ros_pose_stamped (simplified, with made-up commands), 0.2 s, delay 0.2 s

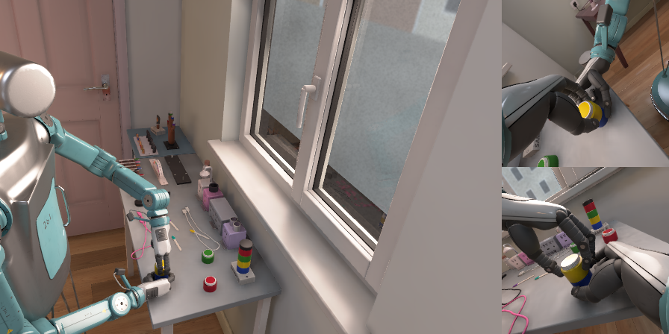R 404 99 13, 16 91 -37, 99 -17 0, 23, tips 15 20 124, 15 73 125, 6 45 63. L 401 102 50, 1 1 -100, -22 98 1, 36, tips 15 -22 124, 24 -72 125, 6 -74 125. Base. Camera 376 -864 980, 25 84 -49, 97 -23 11
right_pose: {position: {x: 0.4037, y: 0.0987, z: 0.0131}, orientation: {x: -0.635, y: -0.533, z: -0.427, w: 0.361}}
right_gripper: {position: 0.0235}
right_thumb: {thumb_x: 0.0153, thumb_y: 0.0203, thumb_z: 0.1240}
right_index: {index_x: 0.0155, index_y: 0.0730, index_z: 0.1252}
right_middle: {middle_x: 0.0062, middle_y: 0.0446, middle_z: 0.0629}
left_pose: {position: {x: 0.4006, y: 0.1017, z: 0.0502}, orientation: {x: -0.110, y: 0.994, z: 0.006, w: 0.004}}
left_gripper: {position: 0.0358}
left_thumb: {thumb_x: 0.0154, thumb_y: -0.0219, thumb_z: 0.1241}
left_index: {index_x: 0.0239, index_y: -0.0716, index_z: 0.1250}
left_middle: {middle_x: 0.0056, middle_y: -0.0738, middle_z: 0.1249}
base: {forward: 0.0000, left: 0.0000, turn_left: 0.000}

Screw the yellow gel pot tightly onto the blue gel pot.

right_pose: {position: {x: 0.4038, y: 0.0988, z: 0.0128}, orientation: {x: -0.634, y: -0.534, z: -0.428, w: 0.360}}
right_gripper: {position: 0.0090}
right_thumb: {thumb_x: 0.0166, thumb_y: 0.0470, thumb_z: 0.1163}
right_index: {index_x: 0.0186, index_y: 0.0476, index_z: 0.1174}
right_middle: {middle_x: 0.0062, middle_y: 0.0447, middle_z: 0.0629}
left_pose: {position: {x: 0.4018, y: 0.1027, z: 0.0491}, orientation: {x: 0.336, y: 0.942, z: 0.002, w: 0.001}}
left_gripper: {position: 0.0213}
left_thumb: {thumb_x: 0.0177, thumb_y: -0.0533, thumb_z: 0.1137}
left_index: {index_x: 0.0219, index_y: -0.0559, index_z: 0.1210}
left_middle: {middle_x: 0.0054, middle_y: -0.0570, middle_z: 0.1198}
base: {forward: -0.0002, left: -0.0001, turn_left: 0.000}
